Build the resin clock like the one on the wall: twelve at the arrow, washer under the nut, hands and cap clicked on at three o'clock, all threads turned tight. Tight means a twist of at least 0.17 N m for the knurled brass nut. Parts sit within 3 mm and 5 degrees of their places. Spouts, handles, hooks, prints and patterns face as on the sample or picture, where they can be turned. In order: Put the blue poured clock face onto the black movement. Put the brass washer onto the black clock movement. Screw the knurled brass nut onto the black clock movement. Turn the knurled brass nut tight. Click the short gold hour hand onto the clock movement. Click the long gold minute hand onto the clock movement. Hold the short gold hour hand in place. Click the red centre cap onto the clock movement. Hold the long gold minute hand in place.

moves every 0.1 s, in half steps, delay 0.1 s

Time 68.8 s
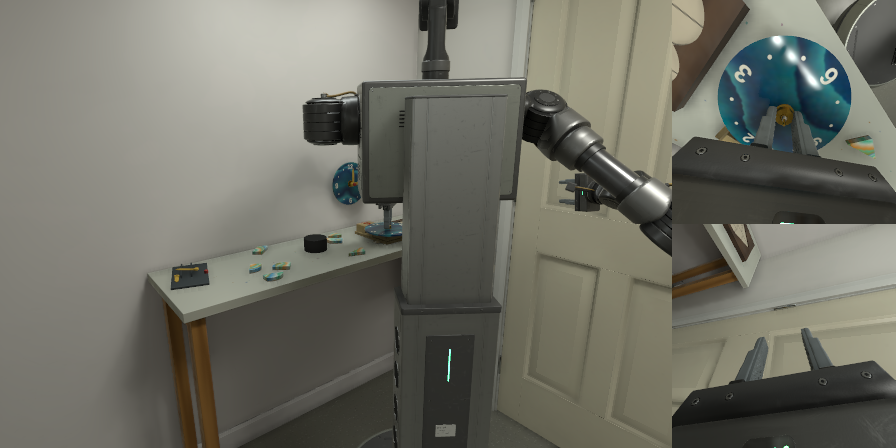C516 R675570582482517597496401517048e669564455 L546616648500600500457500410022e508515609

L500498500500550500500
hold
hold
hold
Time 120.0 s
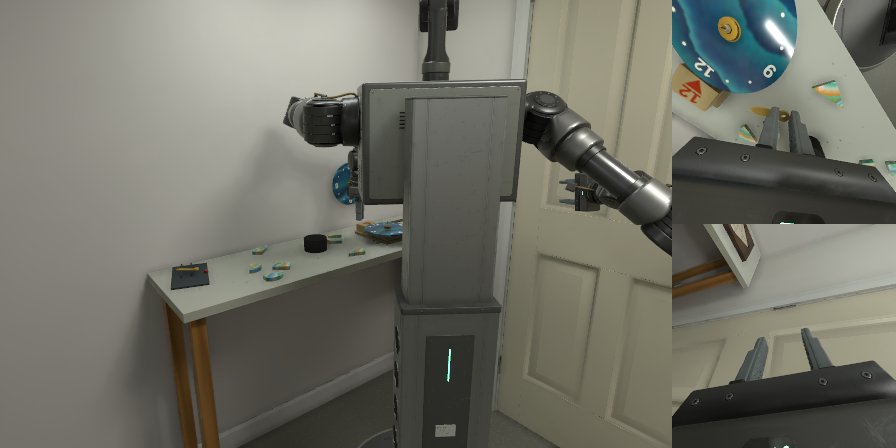C516 R675570582482517597496401517048e670564455 L521603634500600499460499408015e473508608

L595502550502568499500
L584504545500554500500
L568508535500536500500
L542516521502518500500
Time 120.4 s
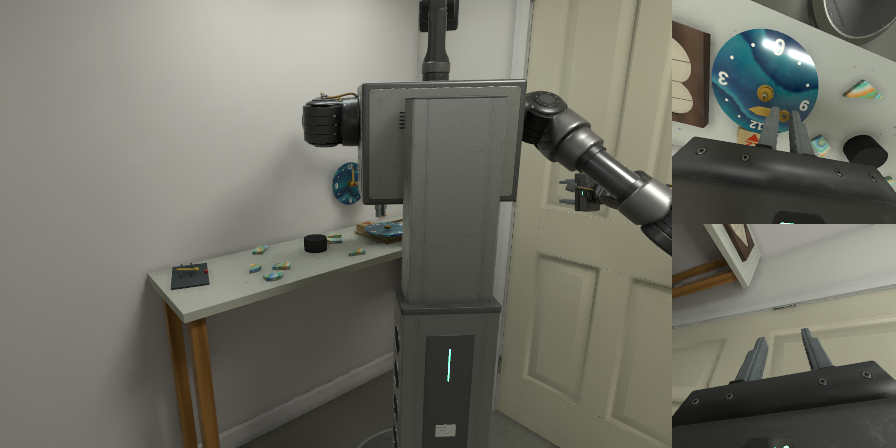C516 R675570582482517597496402517048e670564455 L540604644500600500424500435015e497508610

L520520511
L503516503
hold
hold
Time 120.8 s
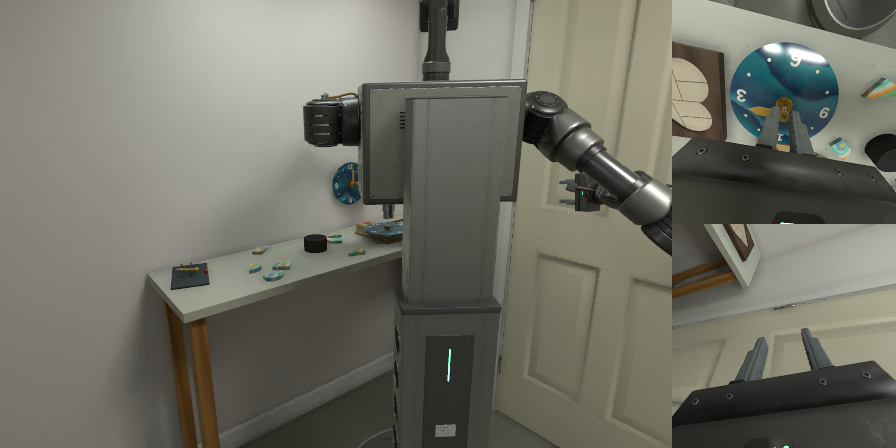C516 R675570582482517597496401517048e670564455 L546607647500600500419500442015e506511609

hold
hold
L500504500
L500508500498502500500
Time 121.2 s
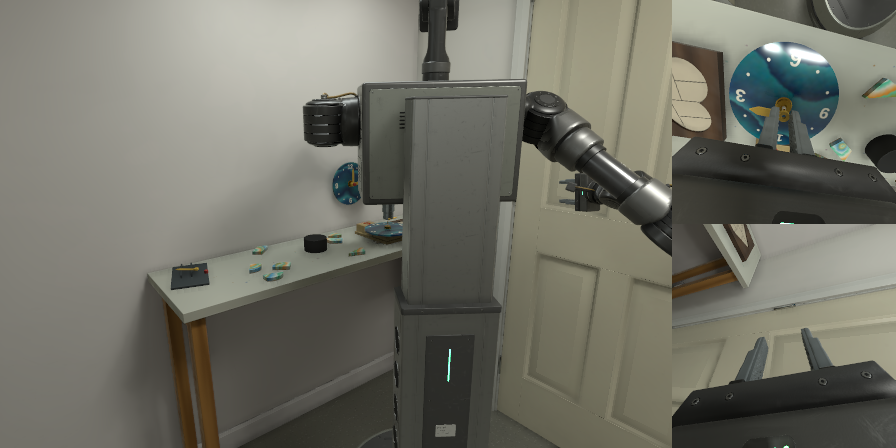C516 R675570582482517597496401517048e670564455 L546607647500600500419500442015e505511609

L500512500
L500512500
L500512500
L500512500
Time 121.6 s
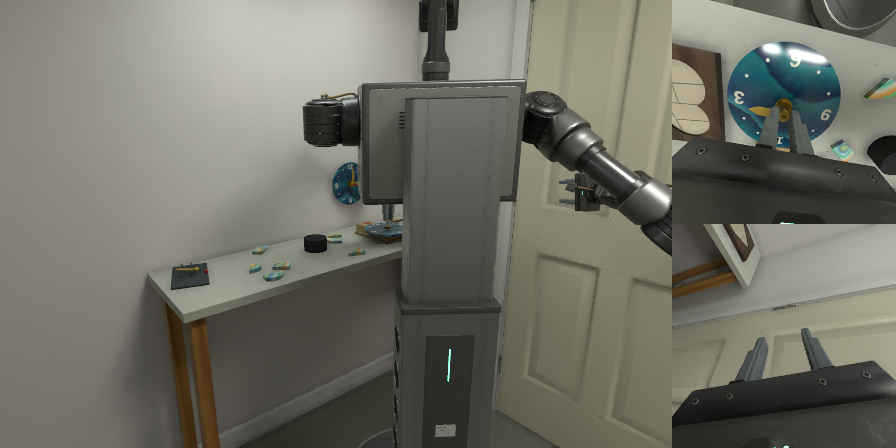C516 R675570582482517597496401517048e670564455 L546609647500600499418500442015e506512609

L500510500
hold
L498504500
hold
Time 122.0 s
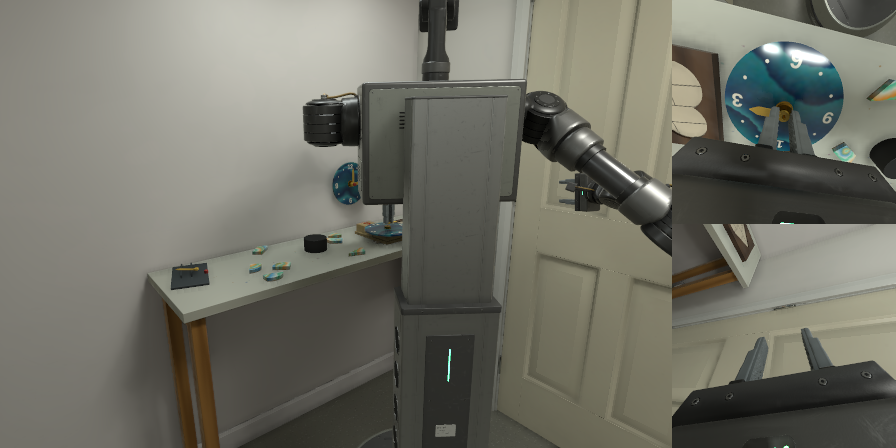C516 R675570582482517597496401517048e670564455 L546611647500600500418500442015e507514609

L498504500
L500502500
L500502500
hold
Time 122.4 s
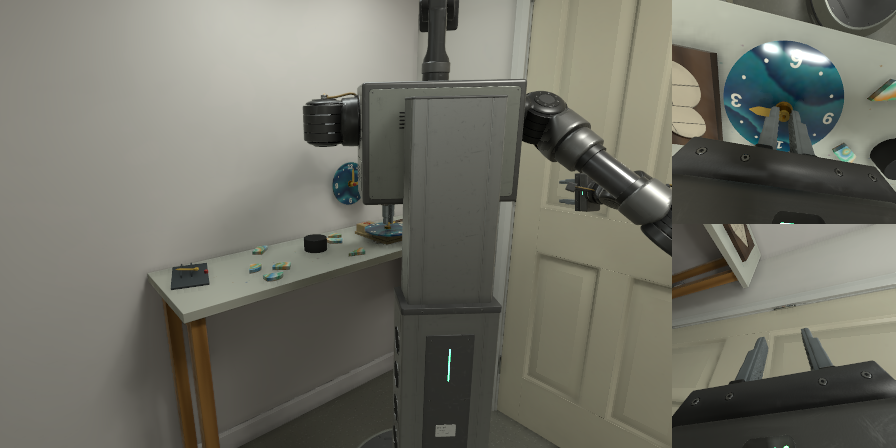C516 R675570582482517597496401517048e670564455 L546612647500600500418500442015e507514609

hold
L500506500500500500493
L500512500500500500493
L500516500500500500493
L500516500
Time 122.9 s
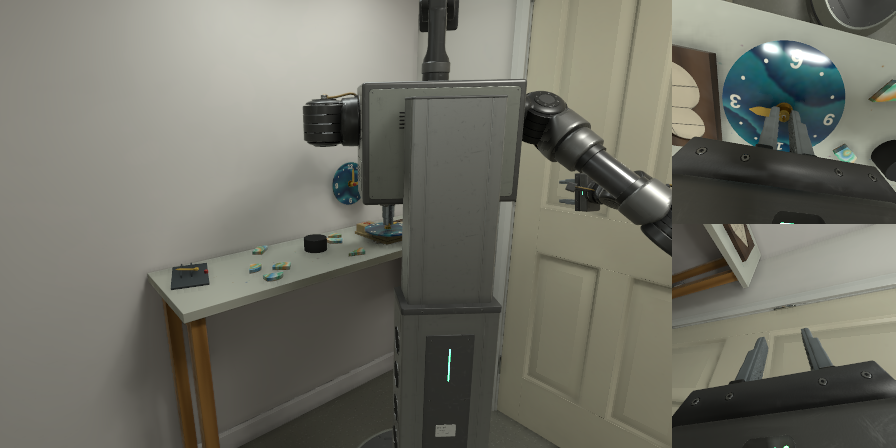C516 R675570582482517597496401517048e670564455 L546613647500600500418500442015e507515609

L500522500500500500500
L500524500
L500526500
hold
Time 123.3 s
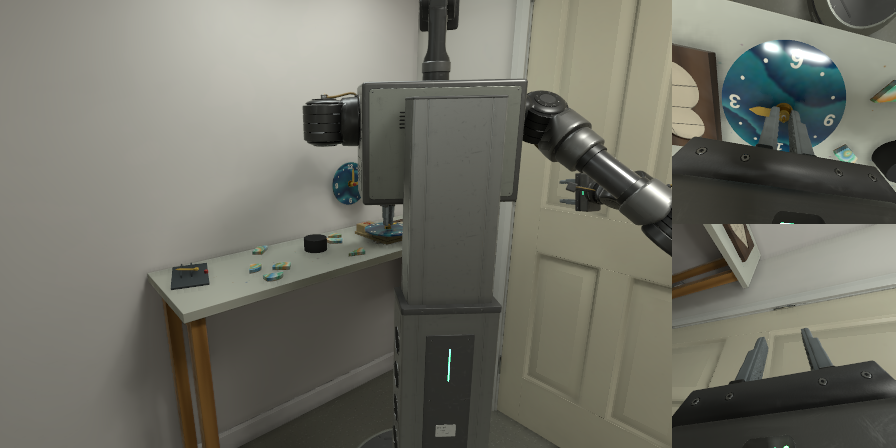C516 R675570582482517597496401517048e669564455 L546613647500600501418500442014e507515609

hold
L500520500
L500514500
L500508498
L500502498
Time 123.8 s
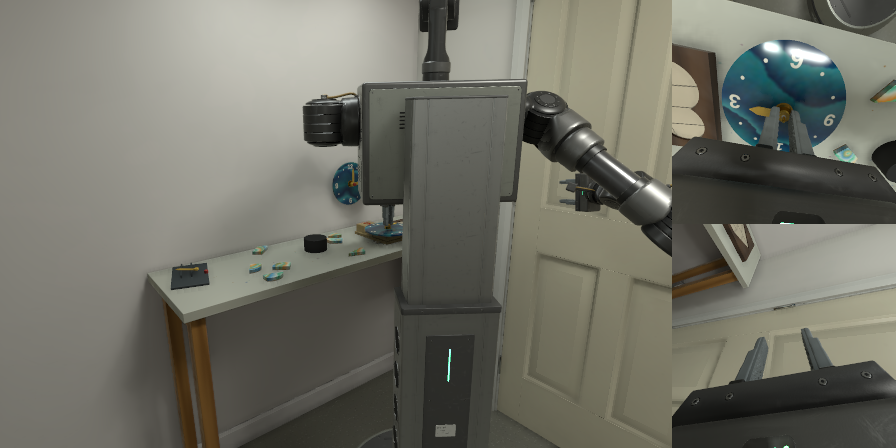C516 R675570582482517597496401517048e670564455 L546613647500600500418500442014e507515609

L500500498
hold
hold
hold
L500500500500500500510
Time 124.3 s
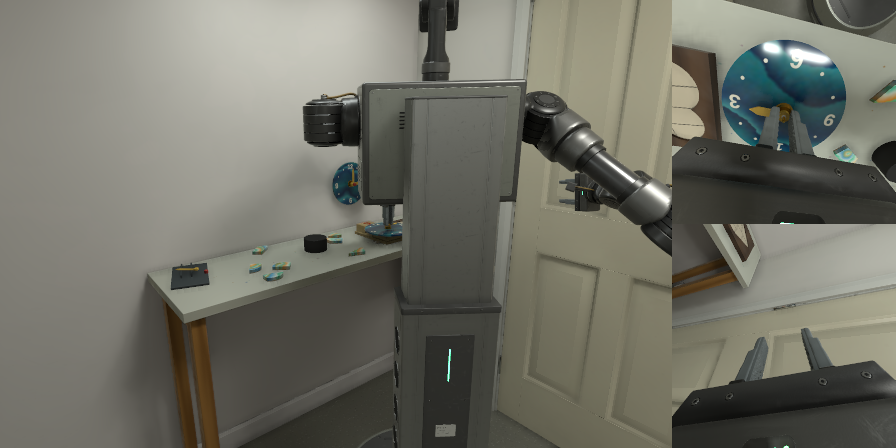C516 R675570582482517597496401517048e670564455 L546613647500600500418500442014e507515609

hold
hold
hold
hold
hold
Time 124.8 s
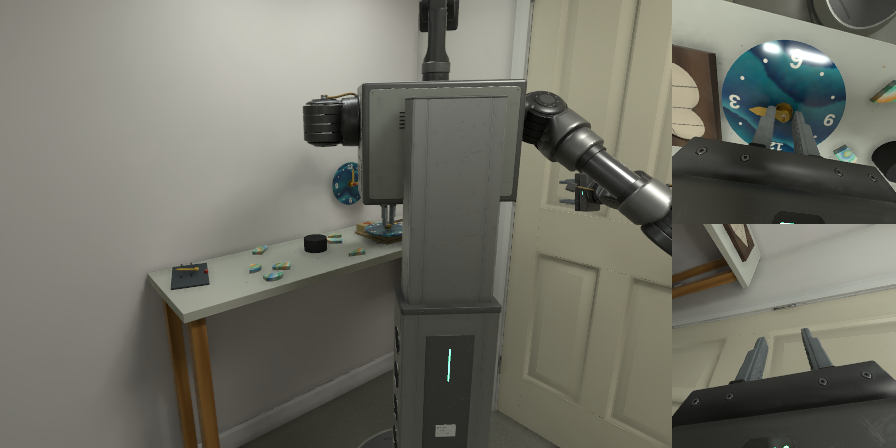C516 R675570582482517597496401517048e670564455 L546613647500600500418500442024e507515609

L498482500
L493462496500494500503
L465454483500476500500
L434462467500456500500
L406478456500438500500
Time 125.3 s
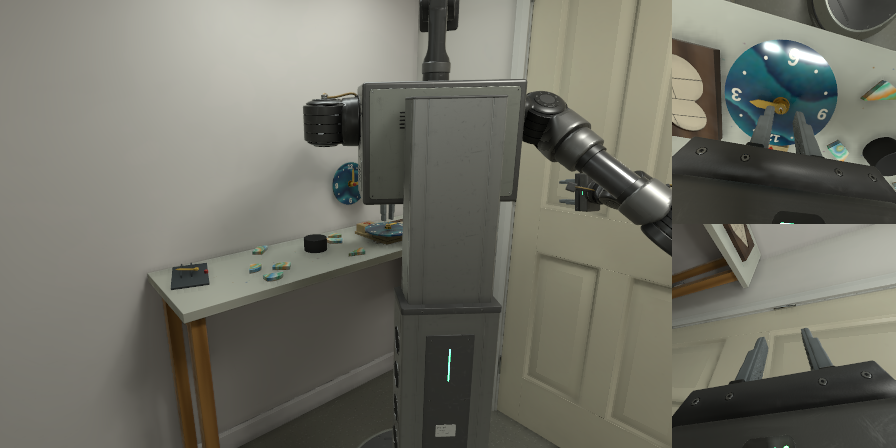C516 R676570582482517597496401517048e670564455 L544607646500600500422500437027e502510610

L395490449500428498500
L392498447500424498500
L394500445498424500500
L396500446498424500500
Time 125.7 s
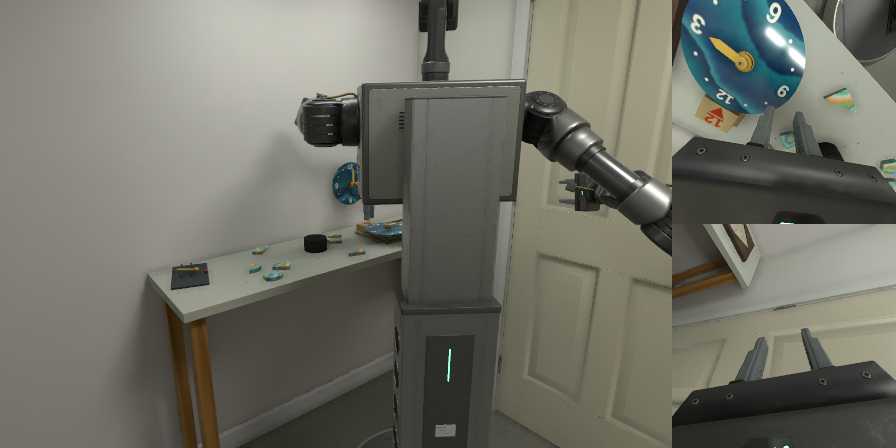C516 R675570582482517597496401517048e670564455 L524604636500600501459501409027e476509609

L396500448498426500500
L394500447500424500500
Re498500500 L392502447500424500500e398492452
L392502447500424500500e404480448
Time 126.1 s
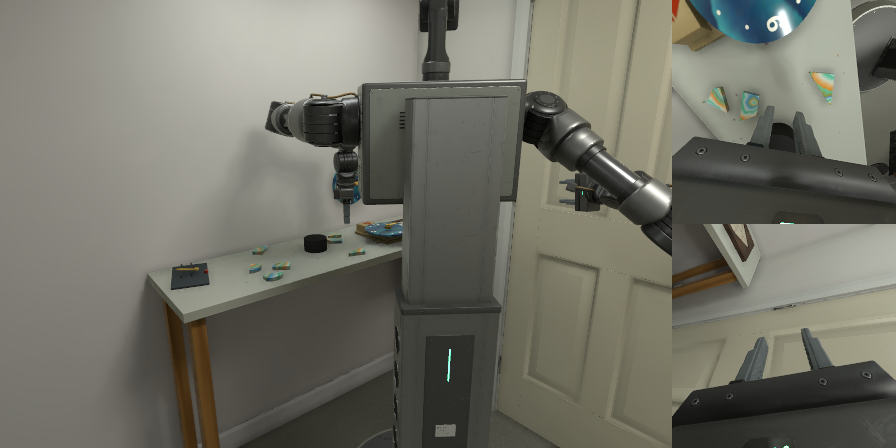C516 R675570582482517597496401517048e670564455 L501604624500600501517501401027e448511599

L394500447498424500500
L394500445498424500500
L396500448498426500500
L394500447500426500500
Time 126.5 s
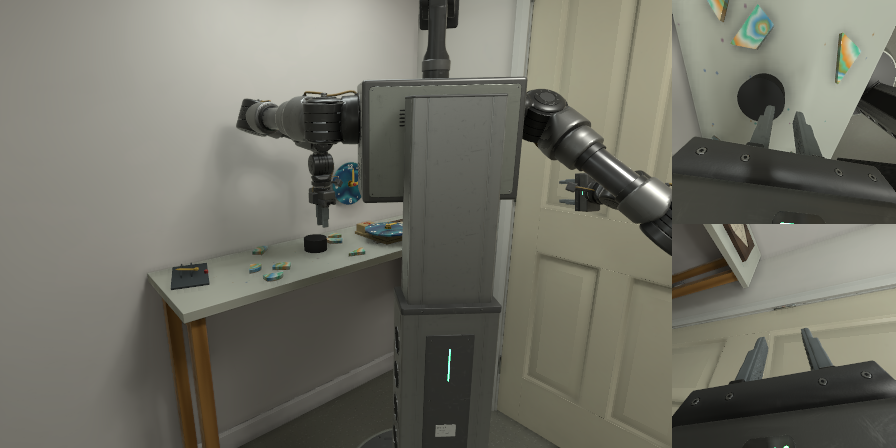C516 R675570582482517597496401517048e669564455 L482604614500600500559500419027e433509589

L394500447500426502500
L394500445500424502500
L396500448500424500500
L394500447500424500500
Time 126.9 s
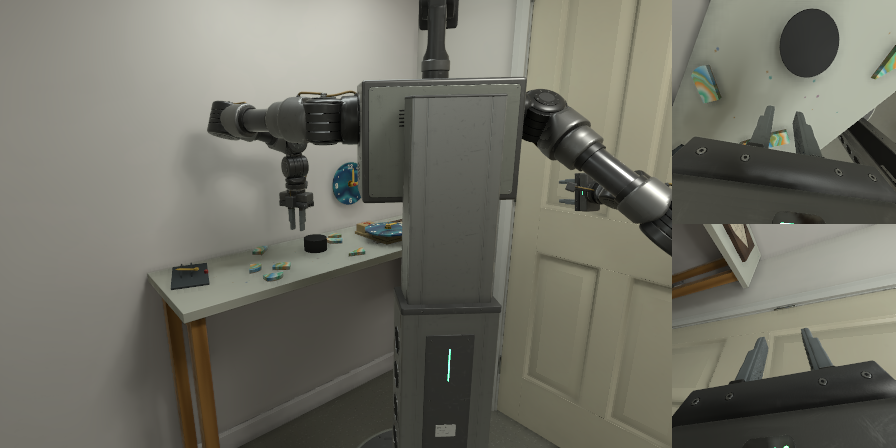C516 R675570582482517597496401517048e669564455 L461604603500600500591500459027e416511572

L394500447498426500500
L394500447498426500500
L394500447500426500500
L394500445500424502500
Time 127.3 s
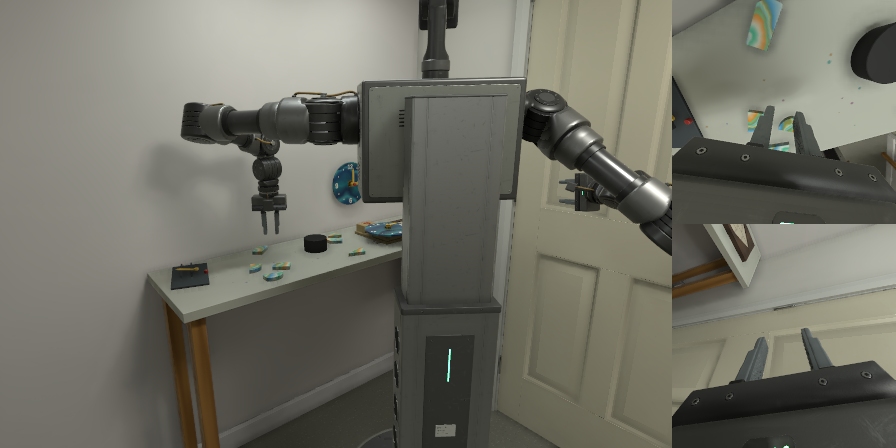C516 R675570582482517597496401517048e669564455 L440604593500600500599500511027e404512550

L396500446500426502500
L396500448500426500500
L395500449500426500500
L393500449500426500500
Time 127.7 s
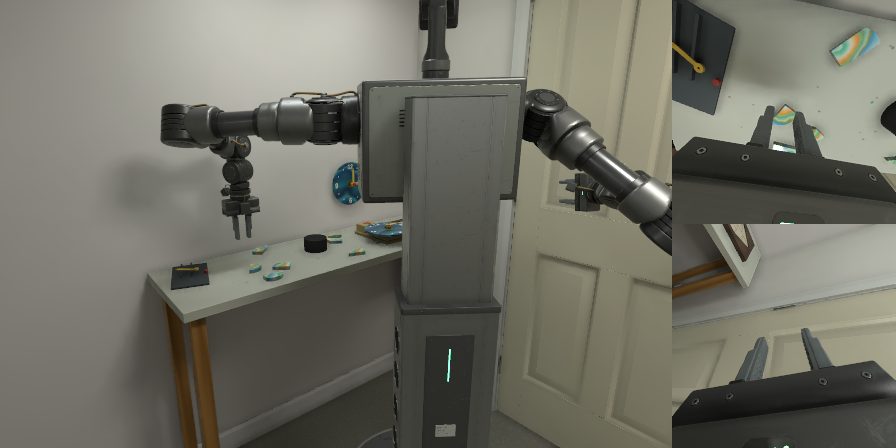C516 R675570582482517597496401517048e669564455 L416604580501600500576500565027e398512525

L394502447500426502500
L396508446500426502500e500508440
L403516449500428502500e500510457
L425538463500438500500e501510480
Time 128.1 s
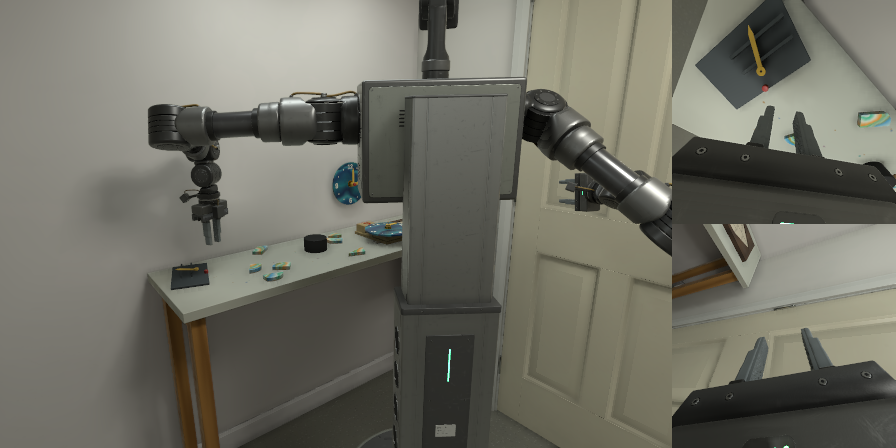C516 R675570582482517597496401517048e669564455 L397605571500600500540500592027e397513515

L452556478500450500500
L478562488500470502500
L493550496500488502500
L500528500
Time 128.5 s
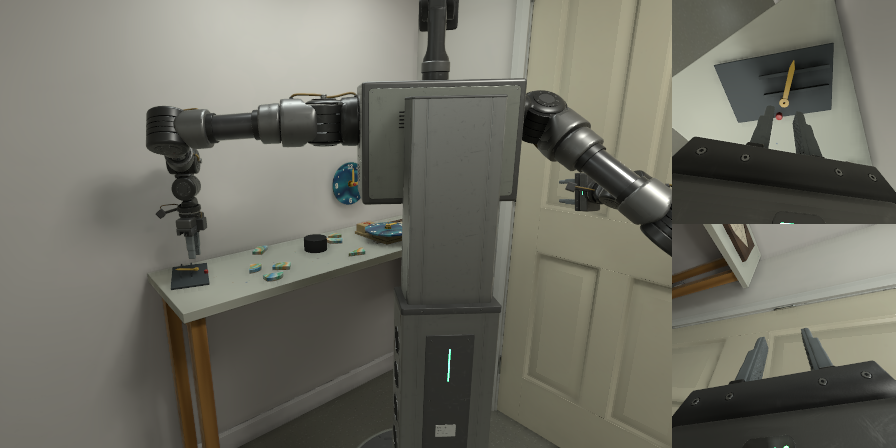C516 R675570582482517597496401517048e669564455 L386615565501600499505501600027e397514514

hold
L502500500
hold
hold
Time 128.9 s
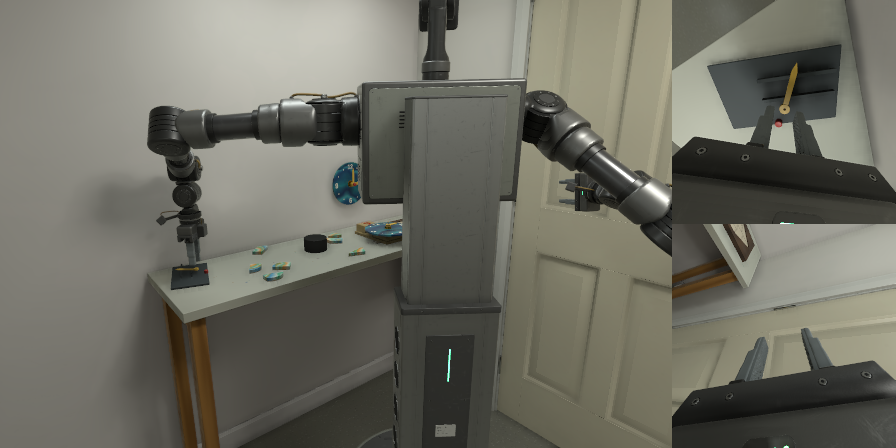C516 R675570582482517597496401517048e669564455 L386618565500600500504500600027e397515516

hold
L500508500
L500518500
L502526500
L502526500
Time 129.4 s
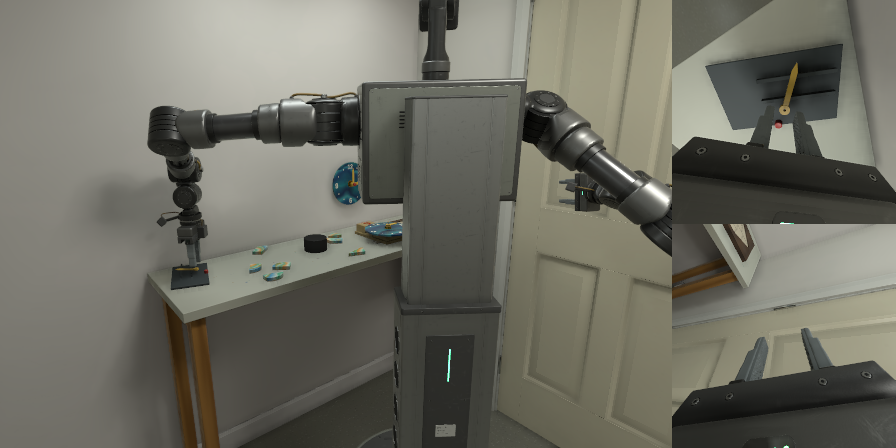C516 R675570582482517597496401517048e669564455 L386620565500600500504500600027e397515518

L500520500
L500510500
L500504500
hold
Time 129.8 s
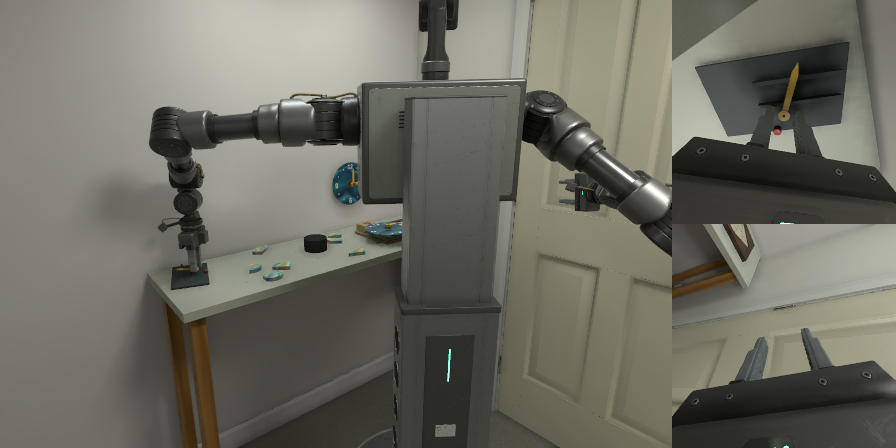C516 R675570582482517597496401517048e669564455 L386624565500600499504501600027e398516519

hold
hold
L500500500500500500473
hold
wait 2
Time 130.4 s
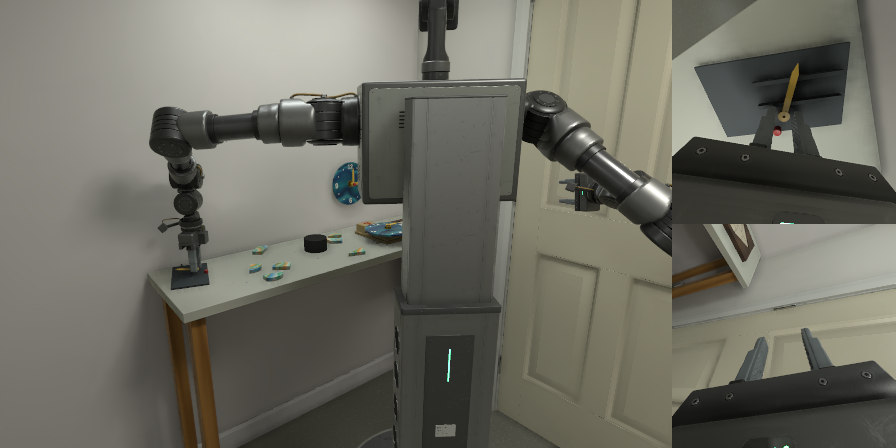C516 R675570582482517597496401517048e669564455 L386624565500600500504500600016e398516519

hold
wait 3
L500478500
L502454500500502500500
L509426504500506500500
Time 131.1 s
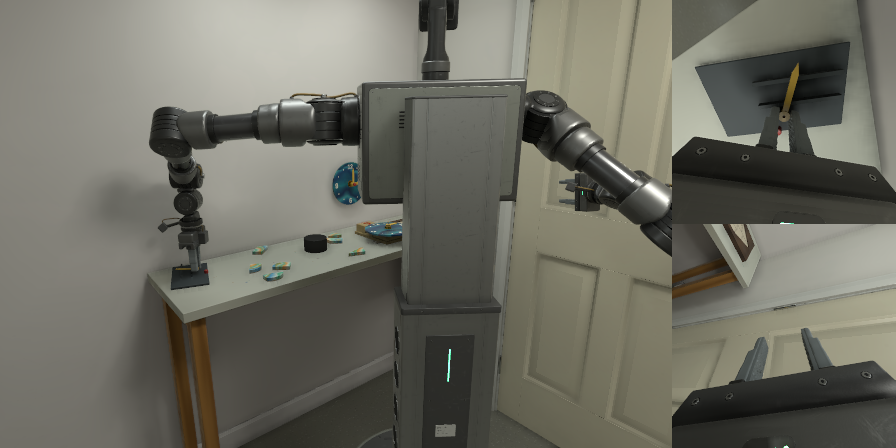C516 R675570582482517597496401517048e669564455 L386623565500600500504500600015e398515519

L522412510500510500500
L552422525500514500500
L581448540498516500500
L600474553498518500500
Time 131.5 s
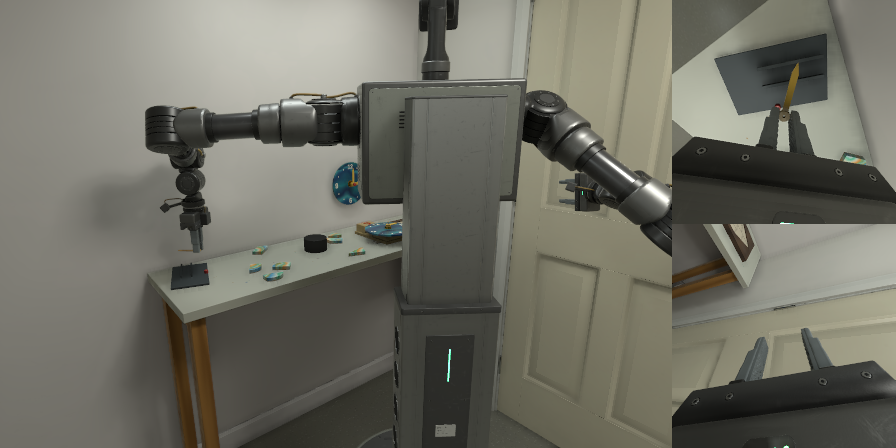C516 R675570582482517597496401517048e669564455 L391607567500600500510500599015e397514513

L609490558500518498500
L612500556500516498500
Re500500502 L610500554500516498500e510492585
L610500554500518500500
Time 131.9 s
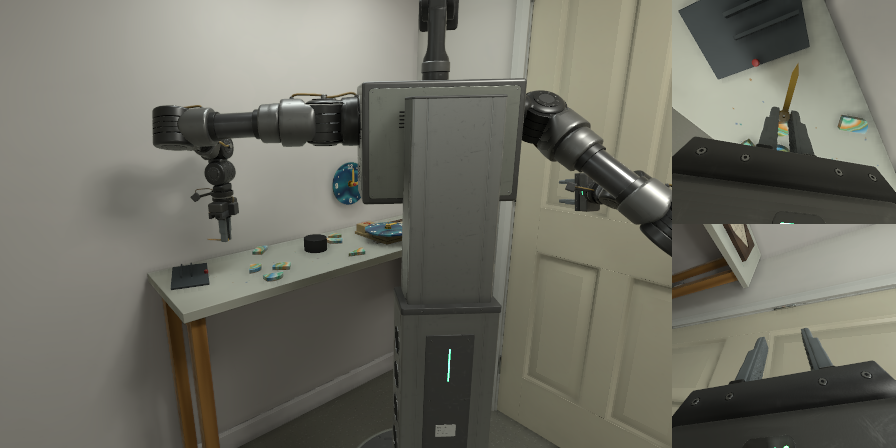C516 R675570582482517597496401517048e669564455 L411604578500600500522500598015e398513524

L608498555500518500500
L610500554498516500500
L608498555500516498500
L610500556500516498500
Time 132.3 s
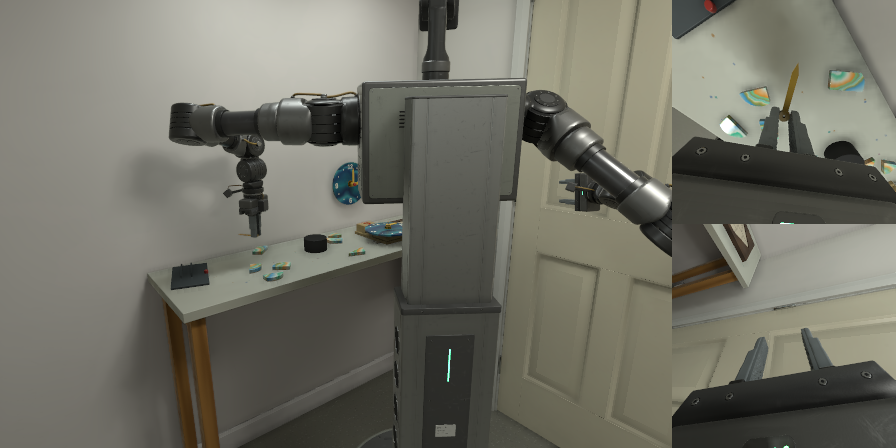C516 R675570582482517597496401517048e669564455 L433604589500600499533501594015e402512544

L608500553500516498500e549496609
L608500553500516500500e562494608
L608498555500518500500
L610498556500518500500
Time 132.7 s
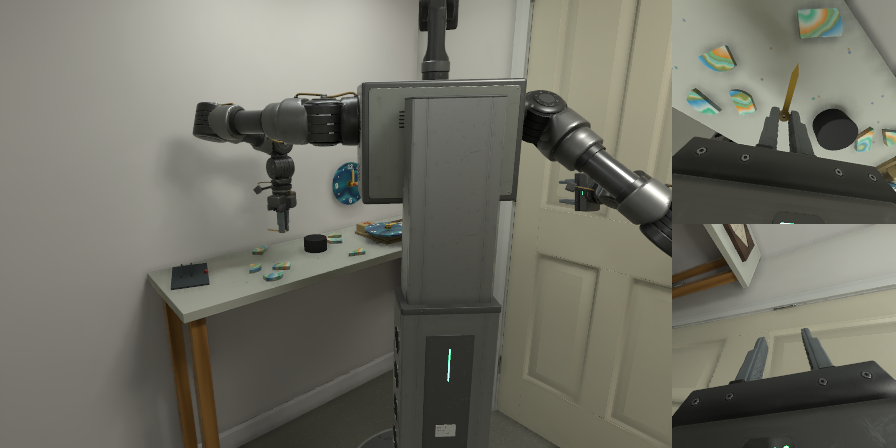C516 R675570582482517597496401517048e669564455 L457604602500600500545500589015e416511571

L610498554500516498500
L608500553500516498500
L606500553500516500500e593488583
L608498555500516500500e604474579
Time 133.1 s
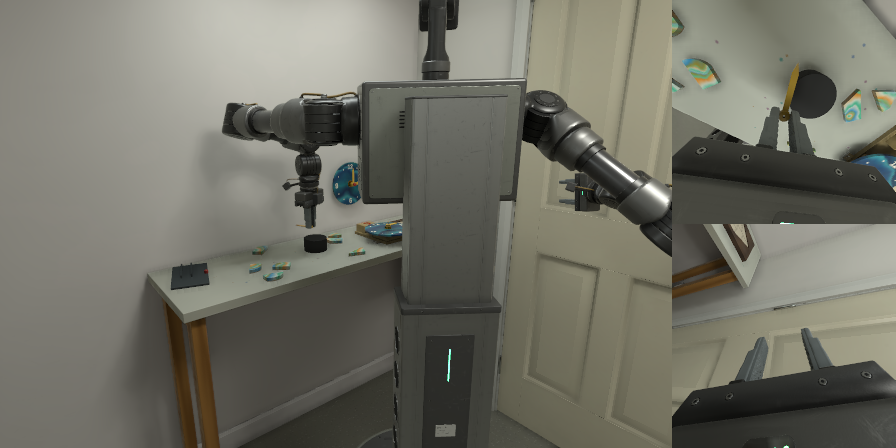C516 R675570582482517597496402517048e669564455 L477604612500600499554501584015e428512585

L610496556502516500500e608482570
L608498555502518500500e605496559
L608500553500518498500e603504550
L608500555500516498500e606500545
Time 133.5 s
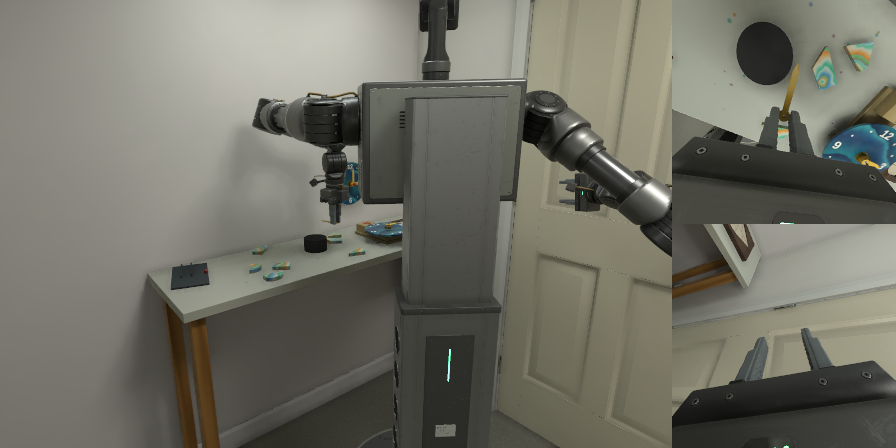C516 R675570582482517597496402517048e669564455 L498604623500600499564501577015e449509600

L606500555500516500500
L608498555502516500500
L608498553502516500500
L607500551502516499500
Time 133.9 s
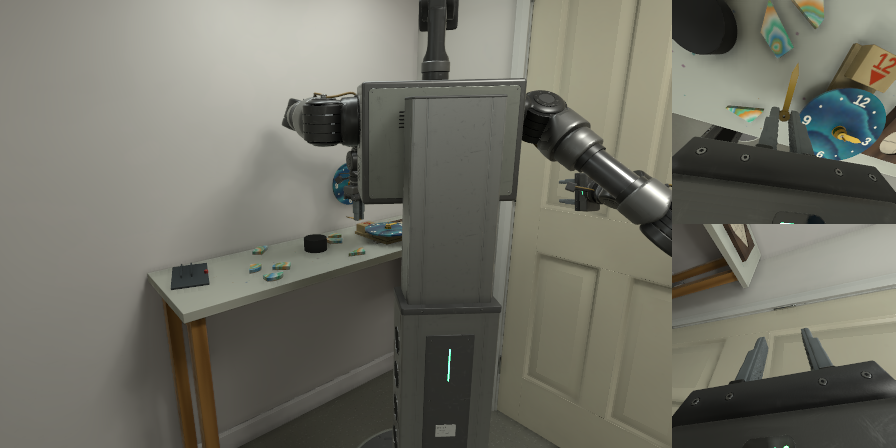C516 R675570582482517597496402517048e669564455 L520604634500600499572501569015e472509608

L601500550500516498500
L586504544500512500500
L570508536502508500500
L544518523
